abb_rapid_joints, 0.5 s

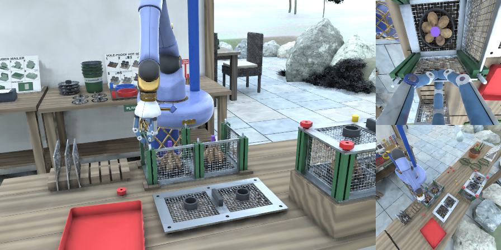R joints 30 26 8 123 -17 32 25, 407 -169 143, -1 -9 -100, 83 -55 4, 1, tips 0 -8 146, 6 2 146, -10 6 147. Torso joints 583. Base. Camera 1535 -316 584, -91 24 -33, 27 96 -3
MoveAbsJ [29.7,26.1,8.2,122.5,-16.7,31.5,25.4], vmax, fine, tool0;
g_MoveTo 1.3;
Set_thumb [0.0,-7.7,145.7];
Set_index [6.4,1.9,145.5];
Set_middle [-10.0,6.1,146.8];
Set_torso [582.6];
Set_base [0.0,0.0,0.0];

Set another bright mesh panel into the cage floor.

MoveAbsJ [29.0,27.8,7.4,122.8,-17.5,29.3,26.3], vmax, fine, tool0;
g_MoveTo 2.0;
Set_thumb [0.0,-8.7,145.7];
Set_index [7.4,1.9,145.6];
Set_middle [-11.0,6.1,146.8];
